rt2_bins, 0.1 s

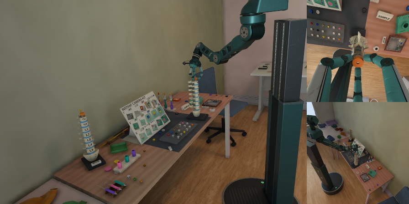R 385 -447 357, 0 0 -100, -76 -65 0, 34, tips 0 -25 152, 22 13 152, -22 13 152. Base. Camera 474 1413 841, 14 -93 -33, -99 -11 -12

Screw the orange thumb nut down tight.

0 128 128 128 128 128 128 196 128 128 128 128 128 128 128 128 128 128 128 128
